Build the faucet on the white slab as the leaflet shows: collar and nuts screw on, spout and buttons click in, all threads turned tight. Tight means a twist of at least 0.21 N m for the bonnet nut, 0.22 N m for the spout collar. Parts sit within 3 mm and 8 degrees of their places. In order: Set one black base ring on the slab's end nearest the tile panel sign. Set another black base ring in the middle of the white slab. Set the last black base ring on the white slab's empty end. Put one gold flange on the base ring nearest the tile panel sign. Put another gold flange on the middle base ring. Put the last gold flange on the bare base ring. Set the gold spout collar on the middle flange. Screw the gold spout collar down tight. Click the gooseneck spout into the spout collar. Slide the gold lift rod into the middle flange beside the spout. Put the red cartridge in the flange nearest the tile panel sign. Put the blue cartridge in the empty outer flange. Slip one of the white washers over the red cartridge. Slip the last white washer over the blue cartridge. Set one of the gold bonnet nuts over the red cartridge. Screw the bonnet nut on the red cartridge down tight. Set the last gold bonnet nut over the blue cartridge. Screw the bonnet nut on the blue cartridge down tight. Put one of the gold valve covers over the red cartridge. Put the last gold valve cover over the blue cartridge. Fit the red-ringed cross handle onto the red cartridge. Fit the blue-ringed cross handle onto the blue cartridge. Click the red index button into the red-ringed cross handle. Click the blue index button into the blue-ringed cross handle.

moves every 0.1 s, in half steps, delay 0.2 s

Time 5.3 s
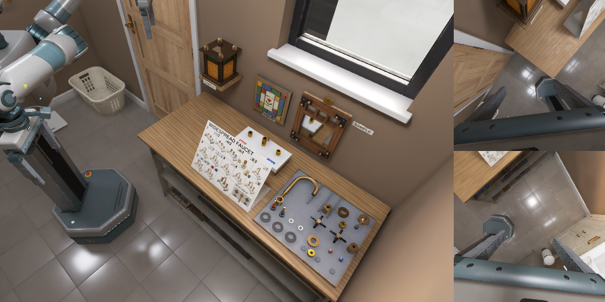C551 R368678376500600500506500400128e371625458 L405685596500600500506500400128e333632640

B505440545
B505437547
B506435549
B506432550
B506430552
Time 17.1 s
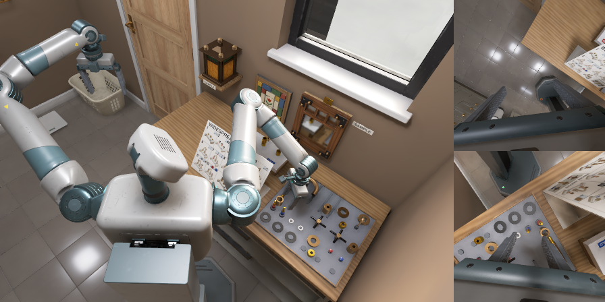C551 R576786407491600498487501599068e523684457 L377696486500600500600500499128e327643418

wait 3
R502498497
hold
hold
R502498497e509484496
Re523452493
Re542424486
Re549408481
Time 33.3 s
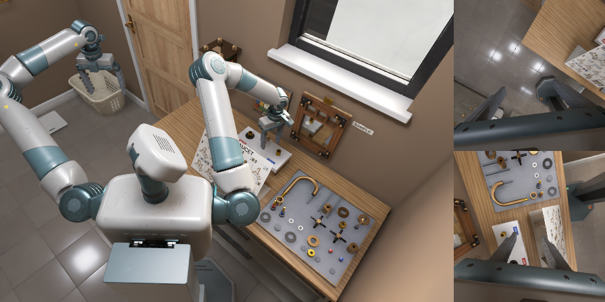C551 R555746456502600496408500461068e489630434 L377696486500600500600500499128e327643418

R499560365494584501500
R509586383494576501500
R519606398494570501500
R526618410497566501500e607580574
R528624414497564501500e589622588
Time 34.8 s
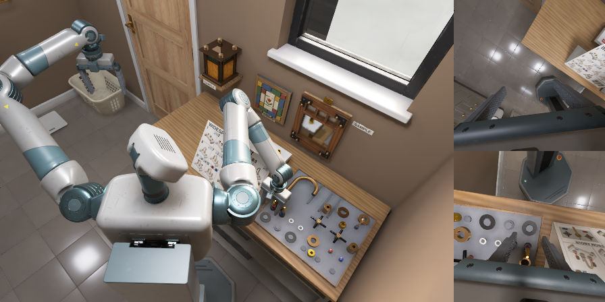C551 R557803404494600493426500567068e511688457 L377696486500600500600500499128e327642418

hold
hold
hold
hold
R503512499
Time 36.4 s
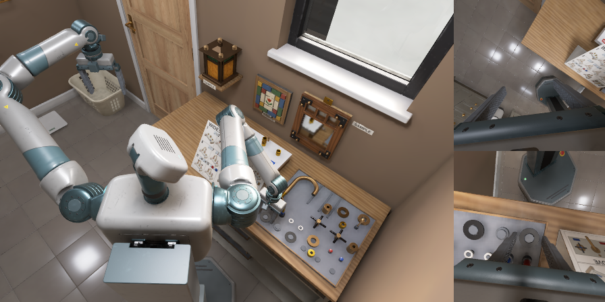C551 R555817402494600494426500567066e509705457 L377696486500600500600500499128e328642418

R502498497500500500490
R503486499500500500490e506480501
R507460504500500500490e507454504
R514428516e506418506
R524400529e507382504
R530376535
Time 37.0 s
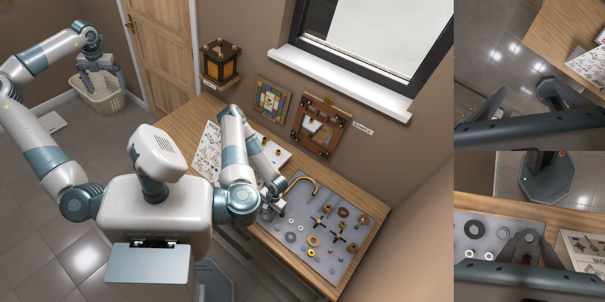C551 R555815402494600494426500567053e510703457 L377696486500600500600500499128e328642418

R530362535
R523354528e489342479
R516348519e482340468
R509350524499514502500
R498354537499538502500
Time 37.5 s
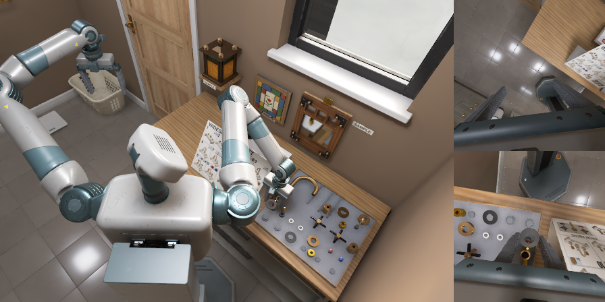C551 R560792408494600494426500567053e510677456 L377696486500600500600500499128e328642418

R489360552499562502500
R478362562500580500500
R475368570500590500500
R476378580500594500500
R482404593500600500500e423472464
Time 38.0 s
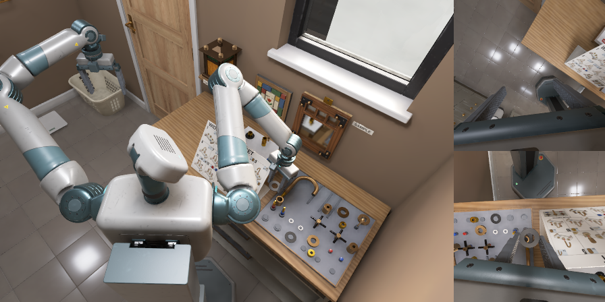C551 R559763417493600496446500584053e501648447 L377696486500600500600500499128e328642418

R490438607500604500500e450482474
R497470618502608501500e477484483
R503492627502610501500e495490492
R506508631502612501500e496516507
R506528634502614501500e494550525
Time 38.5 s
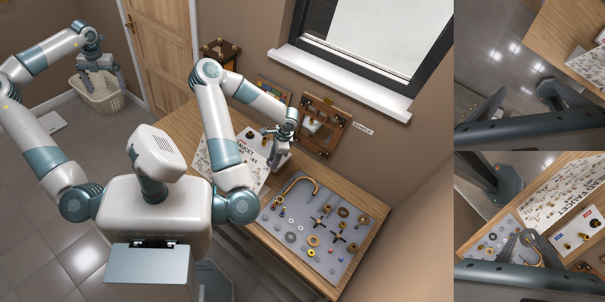C551 R556746435492600500510500600053e486640439 L377696486500600500600500499128e328642418

R505550635503616499500e489578536
R505566635503614499500
R506578634503612499500
R507584629503610499500
R508586627503610499500
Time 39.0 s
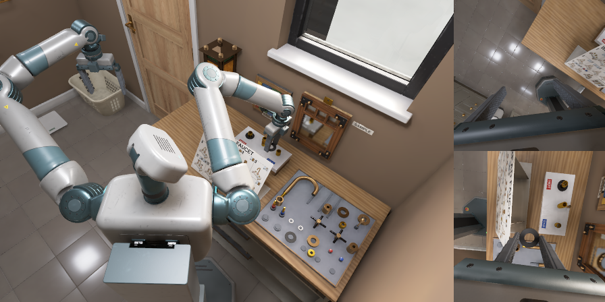C551 R557753464495600506581500559053e485652445 L377696486500600500600500499128e328642418

R509586626503610499500e514600535
R508586627503610499500e522600533
R507582625503608499500e529596530
R508578620503604499500
R508580601504588500500
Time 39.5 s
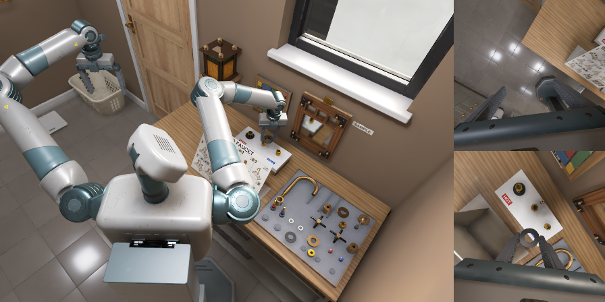C551 R558768487501600507600499496053e486668450 L377696486500600500600500499128e327642418

R506584577504568500500
R506576546504544500500
R505560522503524499500
R505536508
R503518499
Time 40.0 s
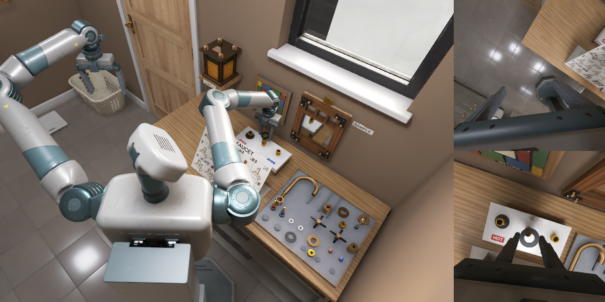C551 R559784507505600506582499443053e492685455 L377696486500600500600500499128e327642418

hold
hold
hold
hold
hold
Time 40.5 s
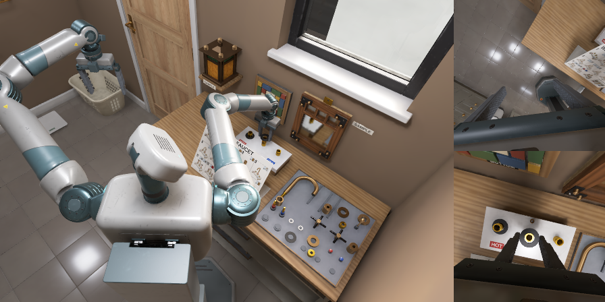C551 R559788508506600507580500439053e493689455 L377696486500600500600500499128e327642418

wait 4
R499500497
R499502497500498500500
R499504497500484500500
R500506496500468500500
R502508497500454500500
R502508497500452500500
R502506497500464500500
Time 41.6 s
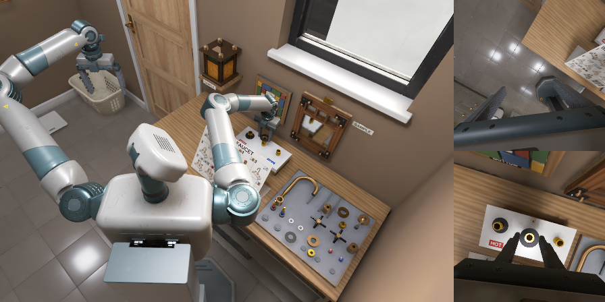C551 R559789508505600507583499445053e493689455 L377696486500600500600500499128e327642418

hold
hold
hold
R501498498500498500500
hold
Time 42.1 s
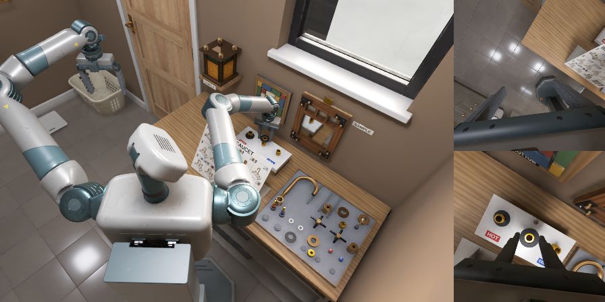C551 R559790508504600508593499464053e494689455 L377696486500600500600500499128e327642418

hold
R502516497
R502534497
R502552497
R501558498502500501500
R501556498e521534504
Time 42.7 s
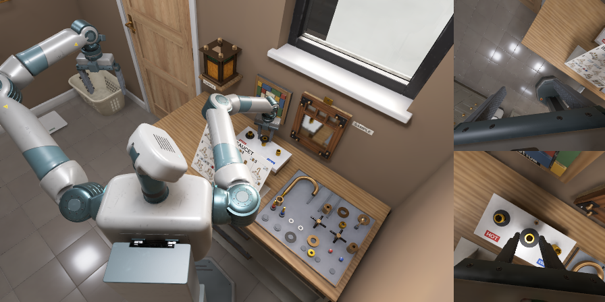C551 R559792508504600507594499465053e495690455 L377696486500600500600500499128e327642418

R501550498e521530504
R502532497e517522503
hold
R501506498
R501502498
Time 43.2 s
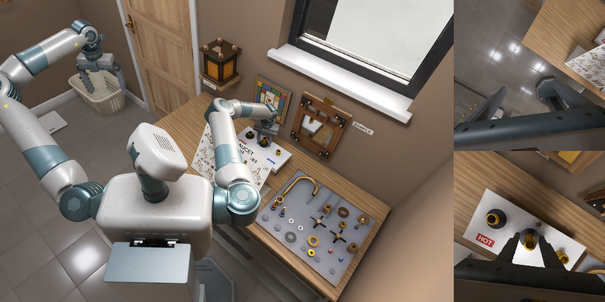C551 R559803508503600508594500465053e497696456 L377696486500600500600500499128e327642418

hold
hold
R501502498500500500515
hold
hold
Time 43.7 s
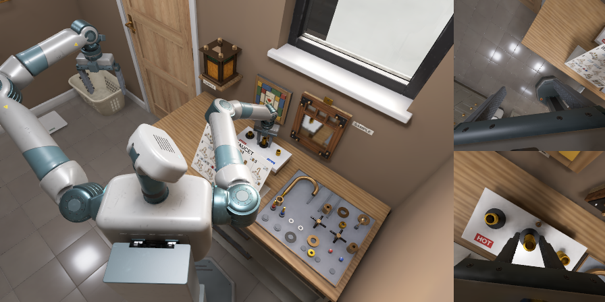C551 R560803508503600508594500465063e498696456 L377696486500600500600500499128e327642418

hold
R500488496
R501462491
R506440468500510500500
R513428433498526499500
R521436395497542501500
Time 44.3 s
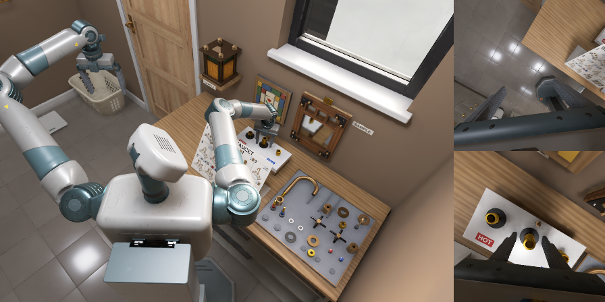C551 R559801507503600508594500465068e497695456 L377696486500600500600500499128e327642418

R526452368497552501500
R529470355496556502500
R530484349496558502500e487468494
R530494346496560502500
R531498345496560502500
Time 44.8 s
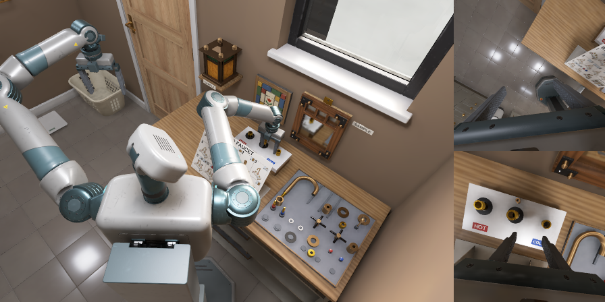C551 R563791486505600506580500440068e490685454 L377696486500600500600500499128e327642418

R530500342496560502500
R530500342498560503500
R529500344498560503500
R529500344498560503500e547498511
R528500345496558502500e559500511
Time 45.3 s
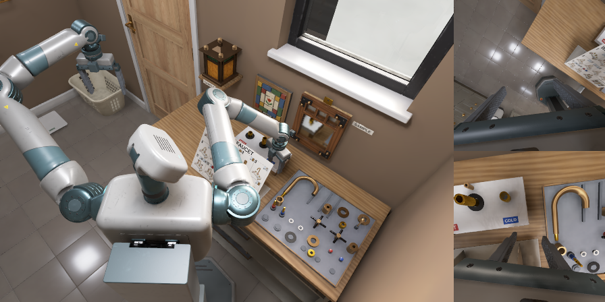C551 R568790456505600503549500413068e491681454 L377696486500600500600500499128e328643418

R528502345498558503500e574500513
R528502345498558503500
R529502344498560503500
R529502344498560503500
R528502345498560503500
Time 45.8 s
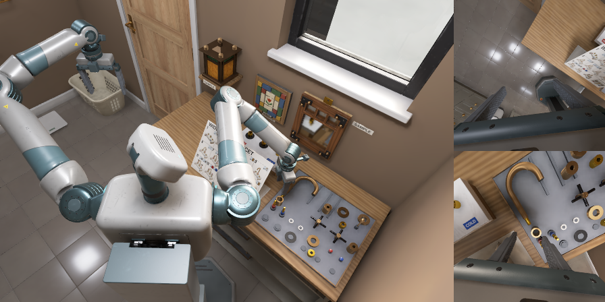C551 R574791426503600501511501401068e504681456 L377696486500600500600500499128e327642418

R529512348499558502500
R527526352501558503500
R526546356501556503500
R525562362501554503500
R521576383499544502500
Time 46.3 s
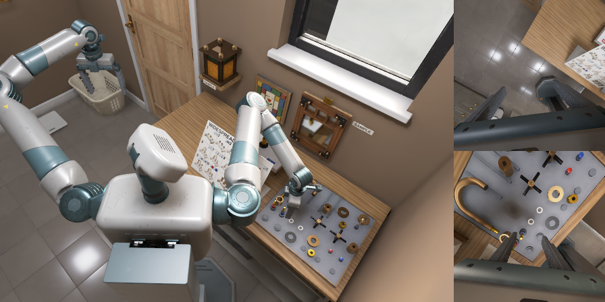C551 R579793397501600500471500404068e529688457 L377696486500600500600500499128e327642418

R516584411499534502500
R510576443
R505558470500510500500
R501536487
hold
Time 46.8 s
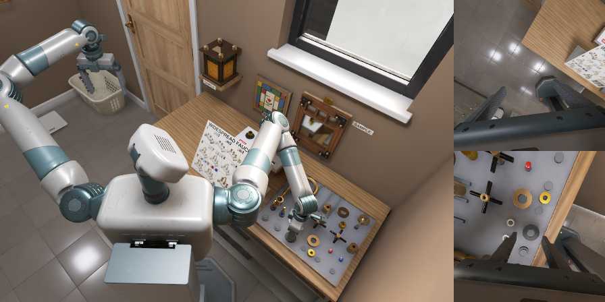C551 R582808377500600500448500415068e553707450 L378696486500600500600500499128e327642418

hold
hold
hold
R499510497
R499522497
R499530497
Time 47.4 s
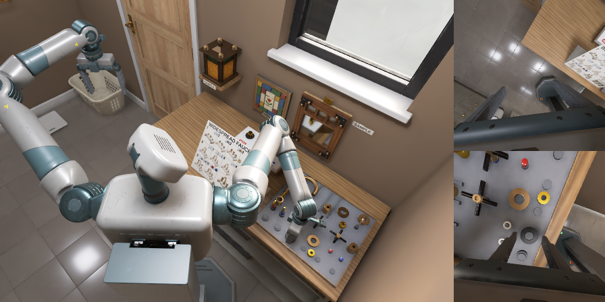C551 R582812377500600500447500415068e554711449 L378696486500600500600500499128e328642418

R499530497
R499522497
hold
hold
hold
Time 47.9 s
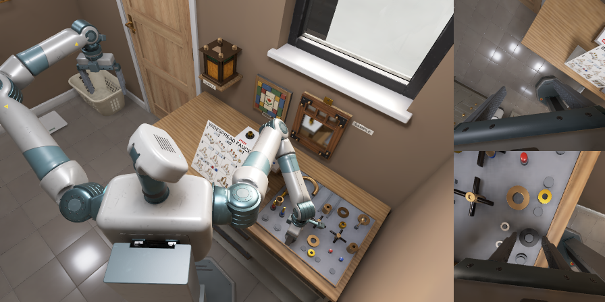C551 R582817377500600500447500415068e554715448 L378696486500600500600500499128e328642418

hold
R501498498500500500460
R501498498500500500460
R501498498500502500460
R499498497500500500490
R500484500500500500490
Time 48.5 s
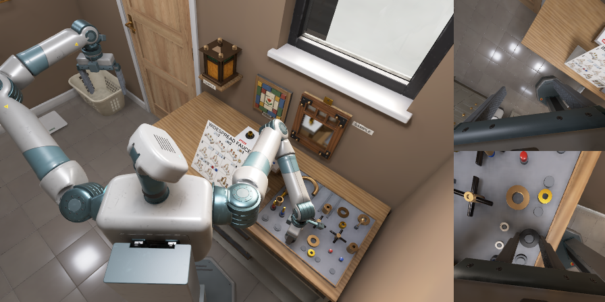C551 R582817377500600500447500415052e554715448 L377696486500600500600500499128e328642418

R499458502500500500490
R500430519500494500500
R498408546502484501500
R496400575502472501500
R495400598500464500500
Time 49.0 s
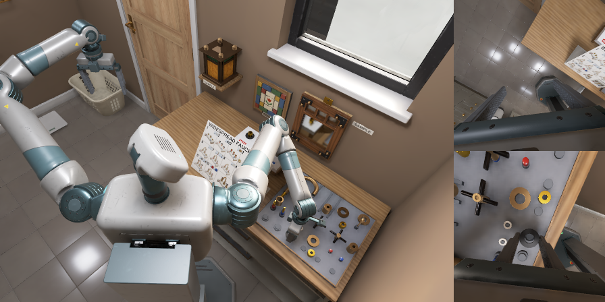C551 R582811378500600500448500415052e554711449 L378696486500600500600500499128e328642418

R495412614500460500500
R494430626500456500500
R494450635500452500500
R495470641500450500500
R494482645501448498500
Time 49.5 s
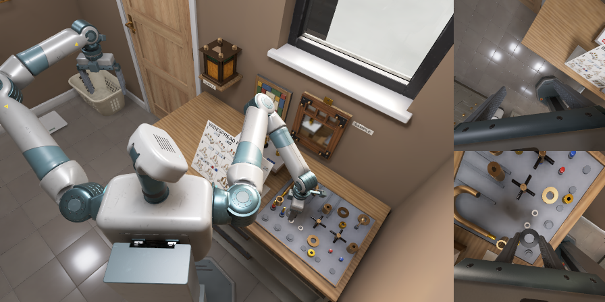C551 R581793399500600499471499404052e537688456 L377696486500600500600500499128e328642418

R495490648503448499500
R495492648503448499500
R495494648502448501500
R494494649502448501500
R495494648502446501500
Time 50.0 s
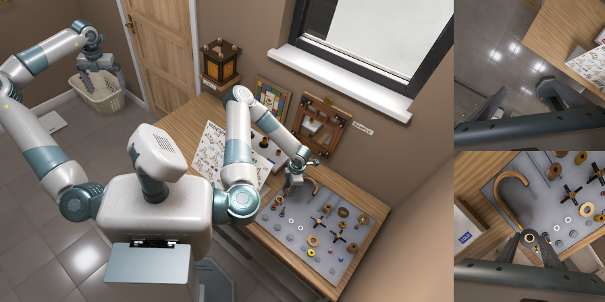C551 R580790427500600499506499400052e515680457 L377696486500600500600500499128e328642418

R493492647503446499500
R493492647503448499500e478506498
R492492648503448499500e487506499
R494494649502448501500
R495494648502448501500
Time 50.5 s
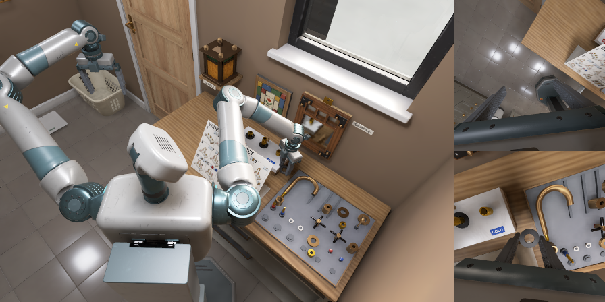C551 R579789457500600499541499409052e506680456 L377696486500600500600500499128e327642418

R495494643502448501500
R495502624503456499500
R497522595503466499500
R498536560503478499500
R500544531
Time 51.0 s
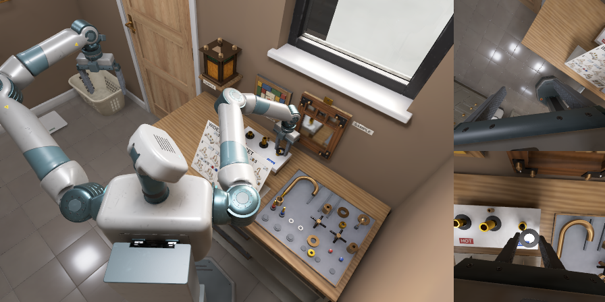C551 R579788485500600499569500428052e507684457 L377696486500600500600500499128e328643418

R500536512
hold
hold
hold
hold
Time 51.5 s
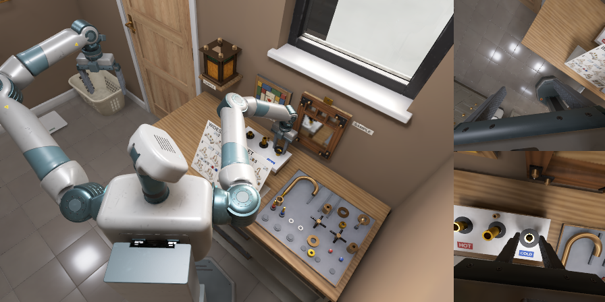C551 R578795491500600500574500433052e510690457 L377696486500600500600500499128e327643418

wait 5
R502500497
R502502497500496500500
R502506497500484500500
R501506498500468500500
R499508497500454500500
R499508497500452500500e507500500
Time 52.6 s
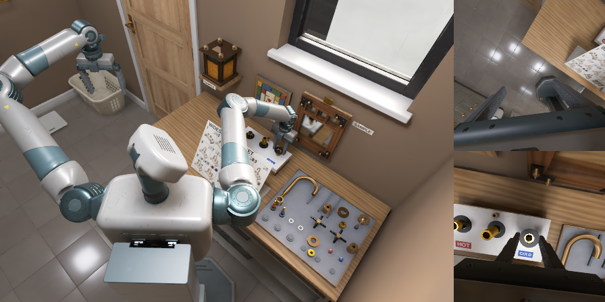C551 R578796491500600500577500436052e510691457 L377696486500600500600500499128e328643418

R499506497500464500500e509502501
R502506497500478500500
hold
R501498498
hold
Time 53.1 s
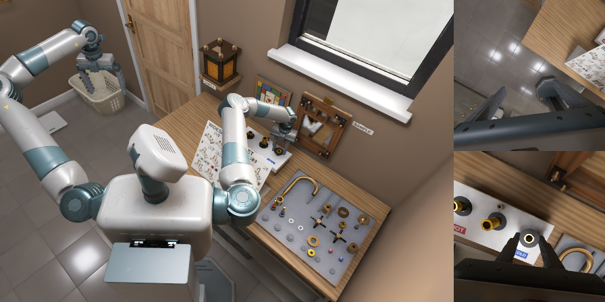C551 R578797491500600500590500457052e511690457 L377696486500600500600500499128e327643418

hold
R501512498
R501526498
R502538497
R501536498
R500526496
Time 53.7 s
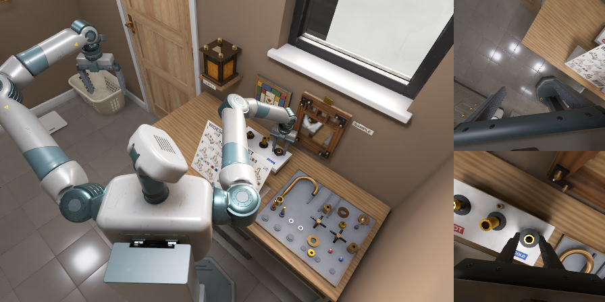C551 R578800491500600500590500457052e511693457 L377696486500600500600500499128e328643418

hold
hold
hold
hold
hold
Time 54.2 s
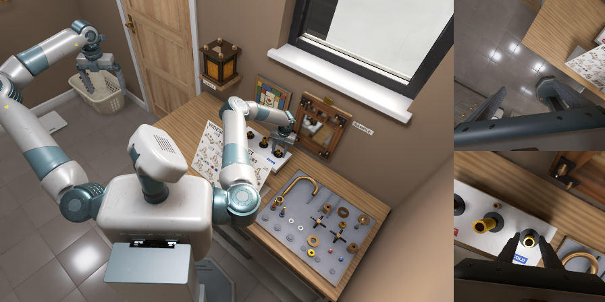C551 R578804491500600500590500457052e512695457 L377696486500600500600500499128e328643418

R501502498500500500518
hold
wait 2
R501486498
R503460495
R519436481500494500500
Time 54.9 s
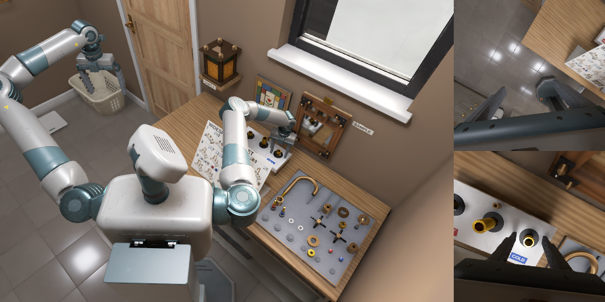C551 R578804491500600500590500457070e512695457 L377696486500600500600500499128e328643418

R542422455500484500500
R567432426500472500500
R587454406500464500500
R600480393500458500500e577472498
R605502389500456500500e592486496
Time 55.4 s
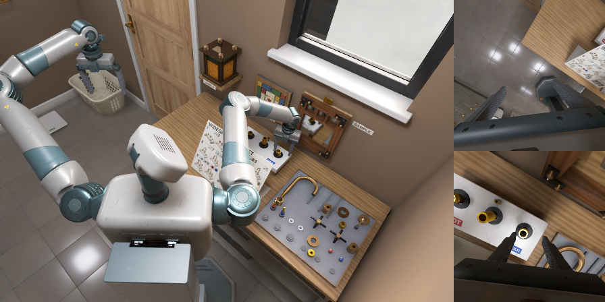C551 R585792484500600500594500466070e515685457 L377696486500600500600500499128e327643418

R607512385500456500500
R605518384498456499500
R605518384498456499500
R607518385498456499500
R607518385500456500500
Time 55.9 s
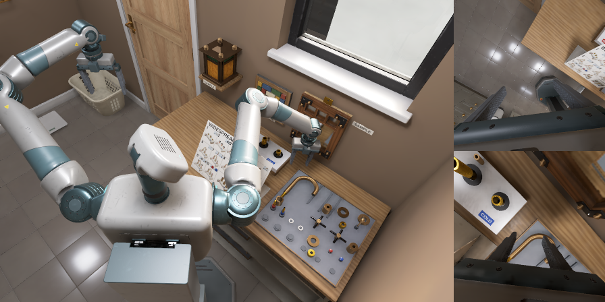C551 R603793464500600501600500491070e530683456 L377696486500600500600500499128e327643418

R607518385500454500500
R605518384500454500500
R605518384500456500500e616516457
R605518384501456498500e618520451
R605518384501456498500e614522446
